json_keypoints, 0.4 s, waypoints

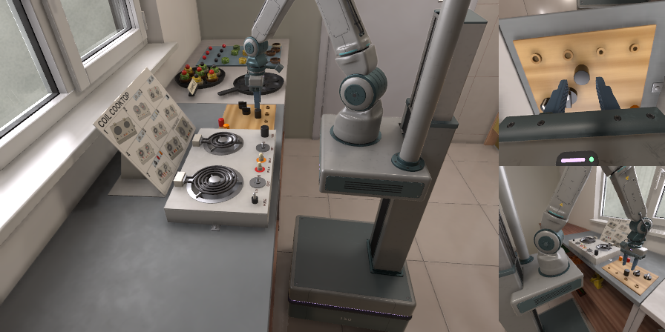R 421 -194 75, 0 0 -100, -6 100 0, 42. Base. Camera 214 989 668, 17 -78 -60, -98 -18 -4
{"arm": {"points": [421.5, -193.8, 195.0, 423.2, -224.3, 74.9, 419.7, -162.7, 75.0]}, "base": [0.0, 0.0, 0.000]}

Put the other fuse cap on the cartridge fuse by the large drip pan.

{"arm": {"points": [421.6, -193.7, 156.7, 423.3, -224.3, 36.6, 419.9, -162.6, 36.8]}}
